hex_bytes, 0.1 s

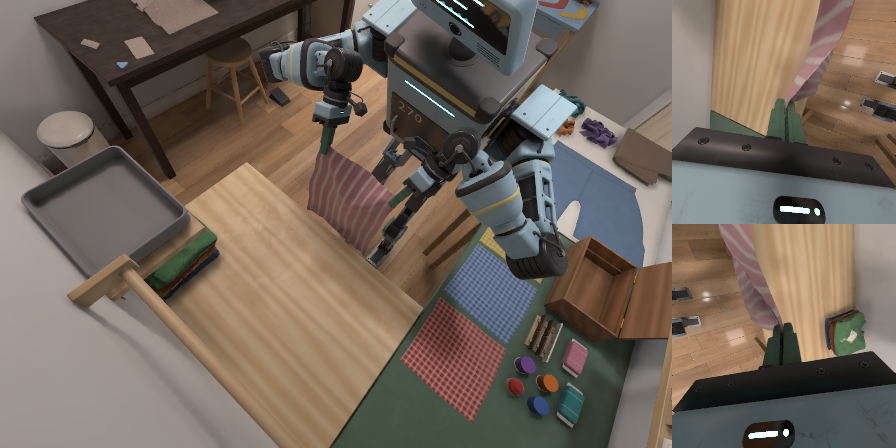R 58 635 569, -11 87 -49, -57 -46 -68, 2. L 239 634 415, -47 86 -19, 56 45 70, 2. Base. Camera 1709, 12 87 47, 99 -14 0

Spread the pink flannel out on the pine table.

7E58238478197FE805FFF7E37D8839800800800FFF800800800
